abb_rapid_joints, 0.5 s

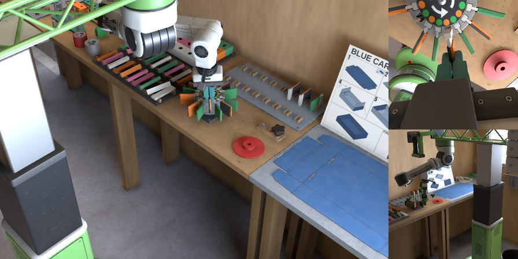R joints -76 73 110 140 -57 -89 -110, 583 23 119, 13 3 -99, 68 -73 7, 7. Torso joints 540. Base. Camera -415 -911 1161, 53 54 -65, 70 -71 -1
MoveAbsJ [-75.7,72.8,109.7,139.6,-56.6,-89.5,-110.0], vmax, fine, tool0;
g_MoveTo 6.9;
Set_torso [539.6];
Set_base [0.0,0.0,0.0];

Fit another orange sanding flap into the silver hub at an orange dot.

MoveAbsJ [-76.9,72.9,111.1,138.5,-56.0,-88.2,-108.4], vmax, fine, tool0;
g_MoveTo 0.0;
Set_base [0.1,-0.1,0.0];
